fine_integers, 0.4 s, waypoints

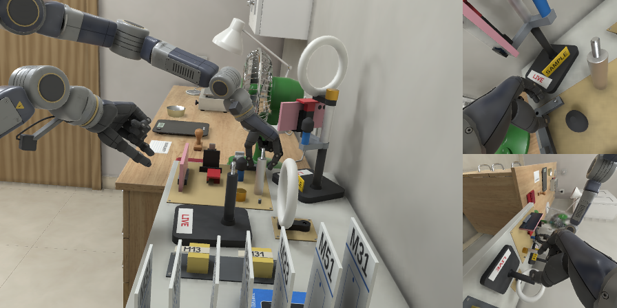R 449 62 149, 74 19 -64, -25 97 0, 22, tips 15 21 125, 16 73 126, 6 43 74, -10 40 66, -21 39 59. L 638 411 30, 0 0 -100, -98 -20 0, 35, tips 15 -22 125, 23 -72 126, 6 -71 125, -10 -40 66, -21 -39 60. Camera 734 -658 453, -15 92 -35, 98 20 9
44939,6192,14867,-2931,22554,1324,2240,1518,2063,12480,1558,7267,12565,615,4340,7445,-986,4027,6617,-2140,3884,5920,63833,41141,3045,24359,-19823,-37,3488,1460,-2177,12458,2332,-7189,12559,598,-7141,12540,-986,-4025,6618,-2129,-3906,5976

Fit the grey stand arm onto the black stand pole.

44938,6203,14865,-2931,22556,1327,2260,1533,2039,12485,1544,7234,12554,613,4340,7456,-971,4040,6584,-2091,3885,6002,63807,41139,1559,24369,-19834,-26,3512,1471,-2144,12463,2331,-7209,12562,600,-7250,12558,-970,-4032,6592,-2133,-3879,5896
